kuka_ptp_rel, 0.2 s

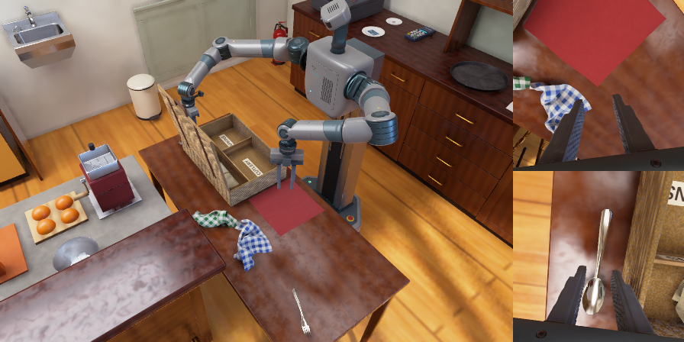R joints 76 59 -91 86 84 -78 29, 617 -466 68, -1 0 -100, 2 100 0, 35. L joints 119 45 -124 117 -89 75 -63, 568 288 243, 13 16 -98, -76 65 0, 41. Torso joints 790. Base. Camera 1259 1087 1403, -40 -58 -71, -82 58 -1

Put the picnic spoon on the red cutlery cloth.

R: PTP_REL {A1 -1.14, A2 -0.30, A3 0.04, A4 -0.58, A5 -0.50, A6 1.16, A7 -0.08}
R: GRIP(33.9)
